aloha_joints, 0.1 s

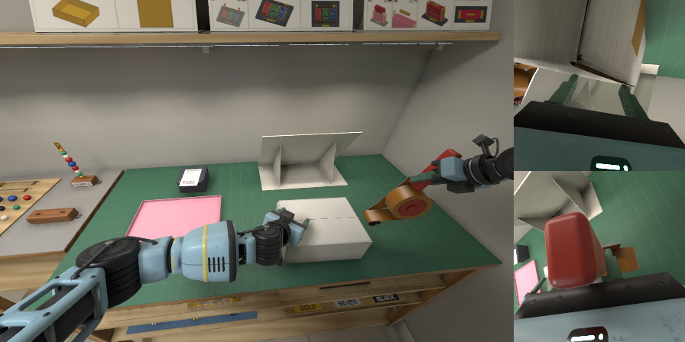R joints 62 83 -47 97 88 -53 -155, 521 -507 261, 62 17 -77, -12 -94 -31, 22. L joints 72 6 -91 87 0 -49 74, 522 -152 119, 72 -53 -45, 59 81 -1, 75. Torso joints 492. Base. Camera 132 -5 628, 78 -4 -62, -6 -100 0
[1.263, 0.106, -1.596, 1.518, -0.002, -0.855, 1.287, 0.68, 1.087, 1.447, -0.816, 1.701, 1.533, -0.919, -2.706, 0.20, 0.492, 0.000, 0.000, 0.000]

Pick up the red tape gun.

[1.261, 0.104, -1.600, 1.510, 0.013, -0.851, 1.286, 0.68, 1.087, 1.450, -0.812, 1.715, 1.535, -0.925, -2.804, 0.00, 0.492, 0.000, 0.000, 0.000]
